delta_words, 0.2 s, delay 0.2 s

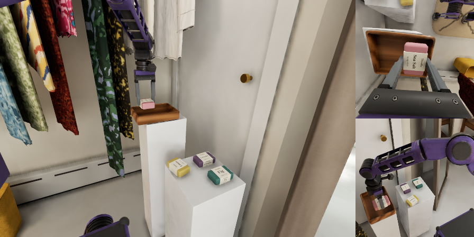R -137 201 684, 0 100 0, -89 0 -45, 54. Camera 1070, 1 38 93, 100 -3 0

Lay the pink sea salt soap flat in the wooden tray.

R left 2 down 17 near 2 tipaway 0 close 9
